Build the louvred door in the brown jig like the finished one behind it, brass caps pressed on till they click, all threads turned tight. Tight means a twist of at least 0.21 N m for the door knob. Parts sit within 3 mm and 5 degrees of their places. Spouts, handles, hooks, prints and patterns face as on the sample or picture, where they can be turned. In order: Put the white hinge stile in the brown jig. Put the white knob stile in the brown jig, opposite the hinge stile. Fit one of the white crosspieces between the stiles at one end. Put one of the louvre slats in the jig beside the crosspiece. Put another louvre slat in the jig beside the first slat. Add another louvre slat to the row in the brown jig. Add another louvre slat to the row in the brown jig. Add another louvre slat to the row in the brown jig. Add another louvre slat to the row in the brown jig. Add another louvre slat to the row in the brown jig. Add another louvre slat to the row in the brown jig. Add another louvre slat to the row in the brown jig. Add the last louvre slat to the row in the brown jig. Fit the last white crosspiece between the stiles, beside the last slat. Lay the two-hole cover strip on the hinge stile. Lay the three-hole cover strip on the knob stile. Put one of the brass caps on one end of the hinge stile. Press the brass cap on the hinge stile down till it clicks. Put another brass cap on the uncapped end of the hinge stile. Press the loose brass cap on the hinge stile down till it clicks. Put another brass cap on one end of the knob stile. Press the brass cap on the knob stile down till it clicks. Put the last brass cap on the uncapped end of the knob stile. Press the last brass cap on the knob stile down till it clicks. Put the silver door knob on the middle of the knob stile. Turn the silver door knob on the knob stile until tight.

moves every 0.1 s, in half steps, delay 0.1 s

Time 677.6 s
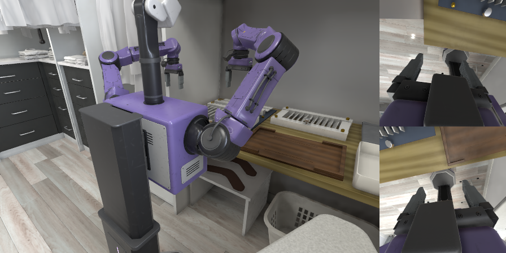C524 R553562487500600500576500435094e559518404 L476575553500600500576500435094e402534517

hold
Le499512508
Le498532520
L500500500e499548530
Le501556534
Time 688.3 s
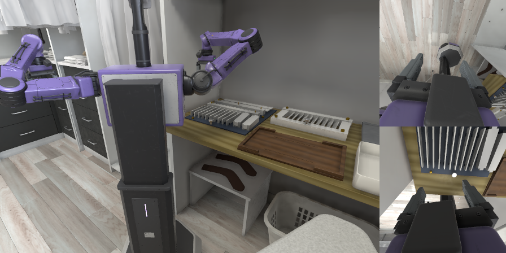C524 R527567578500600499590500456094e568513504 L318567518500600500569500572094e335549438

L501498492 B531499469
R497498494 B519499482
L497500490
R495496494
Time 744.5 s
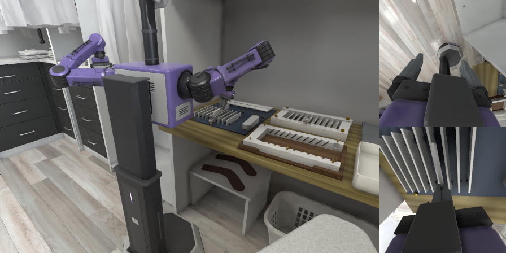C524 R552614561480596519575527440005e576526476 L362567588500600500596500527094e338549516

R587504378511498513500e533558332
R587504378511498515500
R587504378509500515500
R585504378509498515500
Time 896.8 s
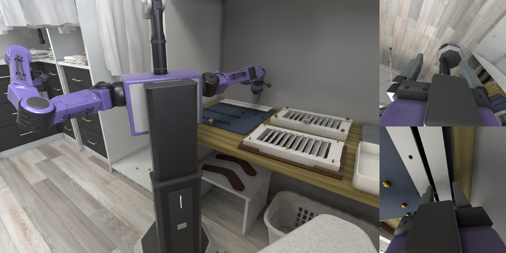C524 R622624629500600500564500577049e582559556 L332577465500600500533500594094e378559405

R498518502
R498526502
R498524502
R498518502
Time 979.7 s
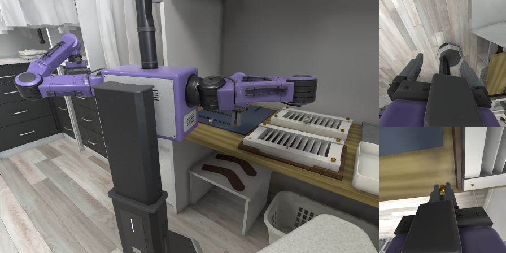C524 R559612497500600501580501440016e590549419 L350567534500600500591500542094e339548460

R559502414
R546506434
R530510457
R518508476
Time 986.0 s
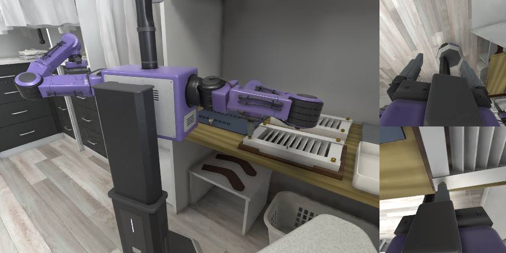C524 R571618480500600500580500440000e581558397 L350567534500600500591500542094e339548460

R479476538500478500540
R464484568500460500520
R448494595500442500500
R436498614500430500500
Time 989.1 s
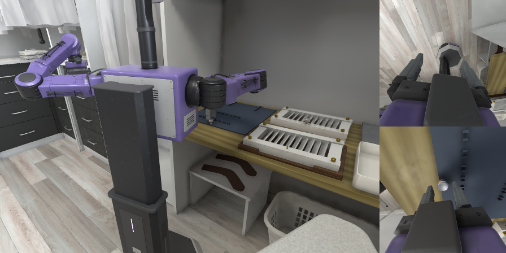C524 R530626554500600500560500580048e571553483 L350567534500600500591500542094e339549460

R500538500
R500526500
hold
R500506500
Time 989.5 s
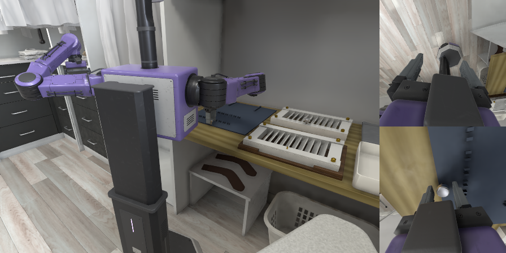C524 R530631554500600500560500580048e571556484 L350567534500600500591500542094e339548460

hold
hold
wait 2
R502500500500500500460
R500500500500500500460
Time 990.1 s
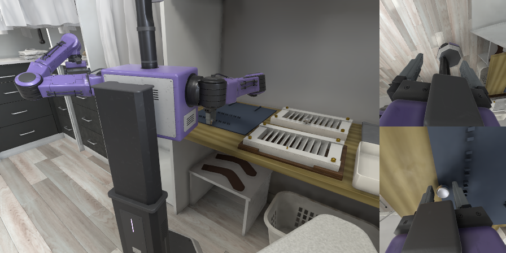C524 R530631554500600500560500580048e571556484 L350567534500600500591500542094e339548460

R500500500500500500460
R500500500500500500490
R500500500500500500490
R500498500500500500490
R502482498
R502458498
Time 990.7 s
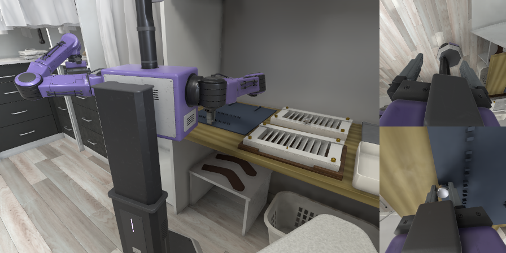C524 R530631554500600500560500580029e571556484 L350567534500600500591500542094e339548460

R511430487e520470480
R523412468500496500500
R543412442500492500500
R563428416500488500500
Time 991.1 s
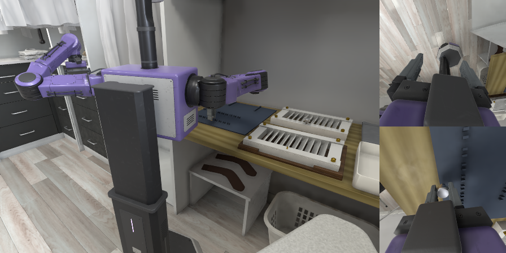C524 R531623553500600500560500580029e573552481 L350567535500600500591500542094e339549460

R579452394498484500500e569478391
R588472382498482500500e569496373
R591486375498482500500
R593492373498482500500
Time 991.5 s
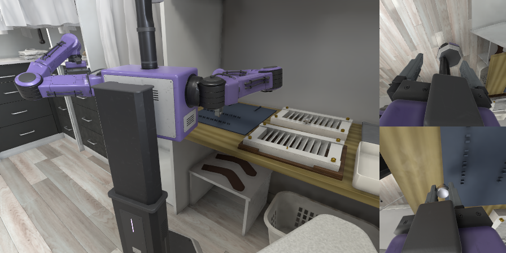C524 R542613539500600501554499584029e583548466 L350567534500600500591500542094e339549460

R593494373498482500500
R593494373498480500500
R591496373498480500500
R591496373498480500500
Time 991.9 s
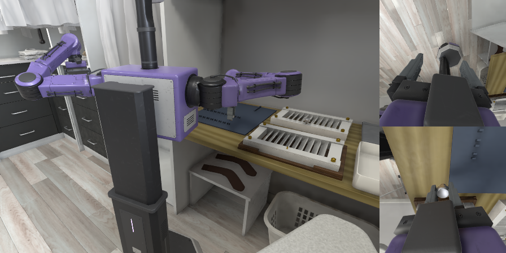C524 R556612520500600501546499589029e591548443 L350567534500600500591500542094e339548460

R593496373498482500500
R593496373498482500500
R593496373498482500500
R593496373498480498500
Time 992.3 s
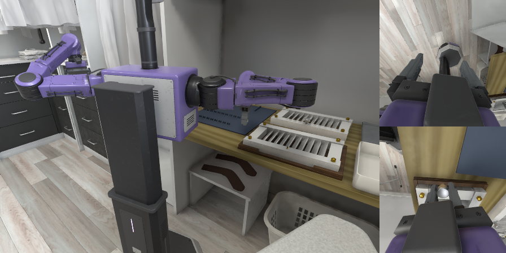C524 R571611500500600501536499593029e590551418 L350567534500600500591500542094e339548460

R593496373498480498500
R593496373498480500500e437518377
R591494373498482500500e432514392
R591494375498482500500e431516406
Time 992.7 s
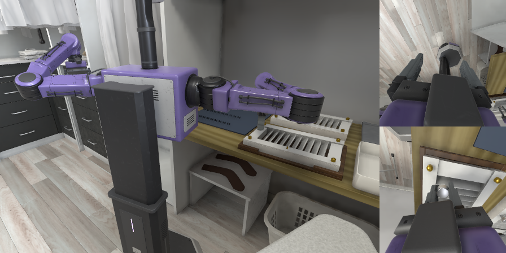C524 R585610481500600501527499596029e582555397 L350567534500600500591500542094e339549460

R586494384498484498500
R579496394498484498500
R564502410498486500500
R550506431
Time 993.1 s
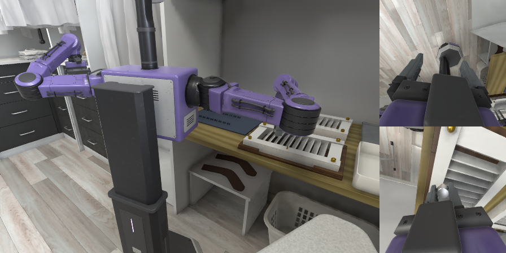C524 R598609463500600500518500598029e572558383 L350567534500600500591500542094e339548460

R532508455500494500500
R518506474
hold
hold
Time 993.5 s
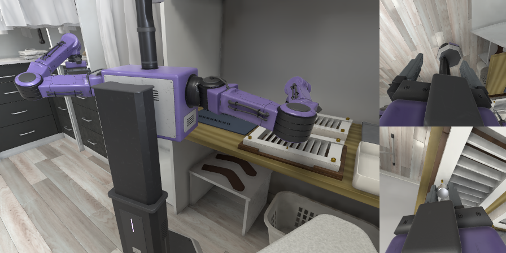C524 R604610454500600500513500599029e567559379 L350567534500600500591500542094e339549460

R502500500
hold
hold
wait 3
R500516500
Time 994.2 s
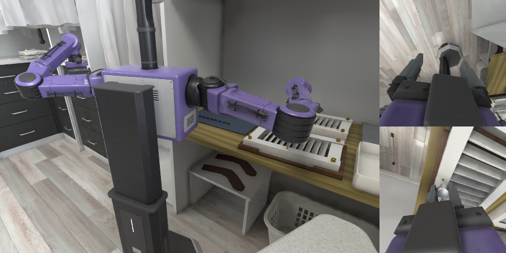C524 R605611454500600500513500599029e567560379 L350567534500600500591500542094e339549460

R500530502
R500538502
R500534500500498498500
R500526500
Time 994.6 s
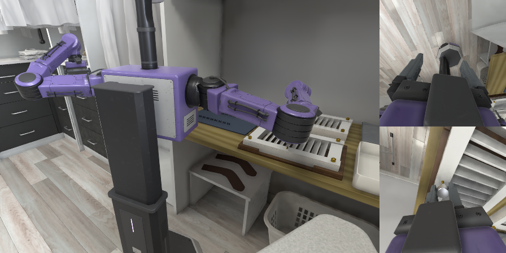C524 R605615454500600500513500599029e567560379 L350567534500600500591500542094e339549460

R498520500
R498516500500500500500
R498516500
R500514500
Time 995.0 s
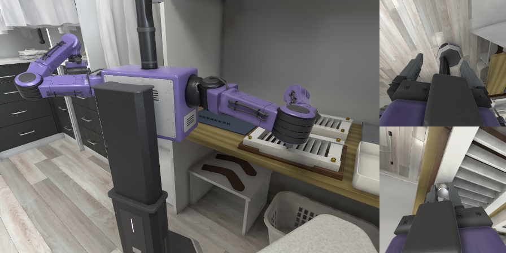C524 R605618454501600500512500599029e567561379 L350567534500600500591500542094e339549460

hold
R500506500
hold
hold
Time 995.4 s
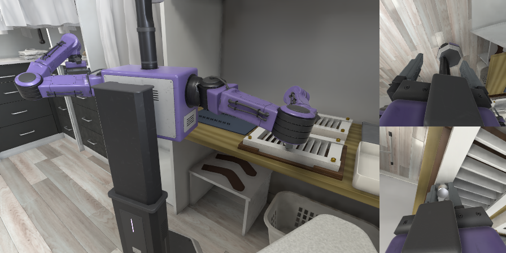C524 R605619454500600500513500599029e567561379 L350567534500600500591500542094e339549460

hold
R500504500500532500500
R500504500500564500500
R500504500500602500500
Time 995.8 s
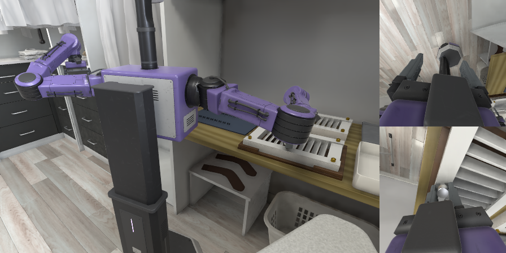C524 R605619454500600500519500598029e567561379 L350567534500600500591500542094e339549460

R502504500500624500500
R502504500500640500500
R502504500502646500500
R502504500502650500500
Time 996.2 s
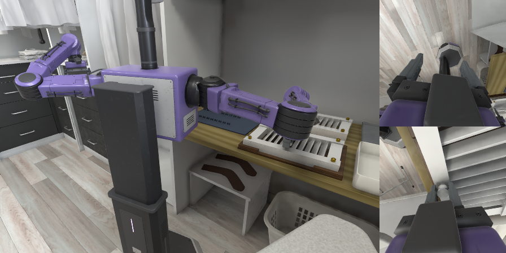C524 R605619454500600500574500567029e567558379 L350567534500600500591500542094e339549460

R502504500502650500500
R502504500502650500500
R500504500502650500500
R500504498500650498500e500488500
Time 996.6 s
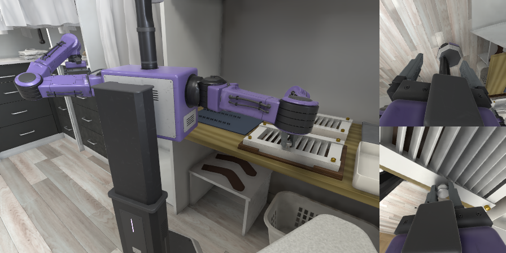C524 R605619454500600500600500495029e568554380 L350567534500600500591500542094e339549460

R500504498500650500500
R500504498500650500500
R500504498500650498500
R500504498500650498500
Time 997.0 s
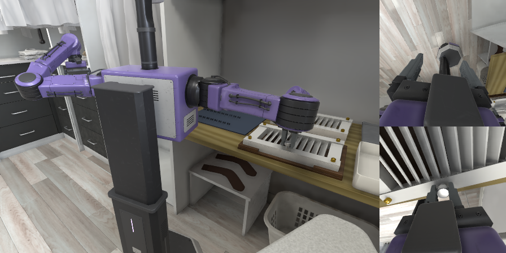C524 R605619454500600500558500419029e568552380 L350567534500600500591500542094e339549460

R500504498500650498500
R500504498500650500500
R498504498500650500500
R498504500500650500500
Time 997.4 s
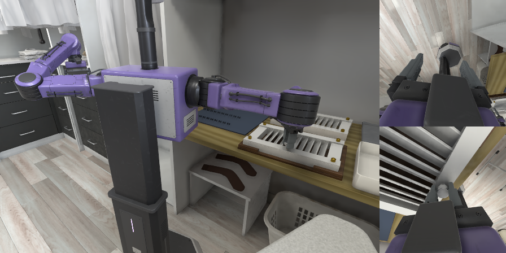C524 R605619454500600500493500400029e568549380 L350567534500600500591500542094e339549460

R498504500500648500500
R498504500500636500500
R498504500500618500500
R498504500500582500500
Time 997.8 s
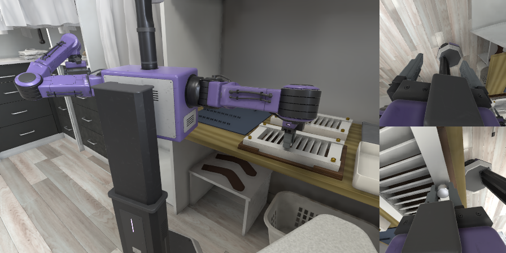C524 R605620454500600500426500433029e569546381 L350567534500600500591500542094e339549460

R498504500500548498500
hold
hold
hold
